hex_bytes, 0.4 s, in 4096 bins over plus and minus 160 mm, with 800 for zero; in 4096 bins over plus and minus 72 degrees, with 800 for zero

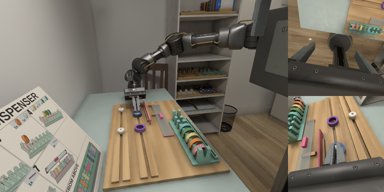R -48 338 673, 11 57 -81, -99 0 -13, 5. L 225 -2 262, 0 100 0, -6 0 100, 110. Camera 389, -1 37 93, 100 4 0

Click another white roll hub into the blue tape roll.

8038008017FA801804940800802800800800801000
